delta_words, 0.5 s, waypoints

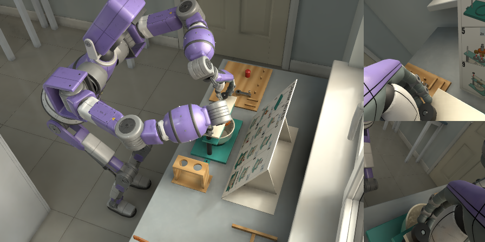R 7 1121 949, 0 100 2, -18 -2 98, 29, tips 15 25 124, 24 69 125, 6 68 125, -10 41 66. L 78 1120 1117, 1 100 -1, -76 0 -65, 28, tips 15 -25 124, 24 -67 125, 6 -69 125, -10 -40 66. Base. Camera 1287, -6 75 66, 100 8 0

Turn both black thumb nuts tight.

R near 1 tipnear 1 cw 16 close 4t500499500i500492500m500497500r500500500 L left 2 cw 16 close 9t500493499i499506499m500505499r500500500 B500500500
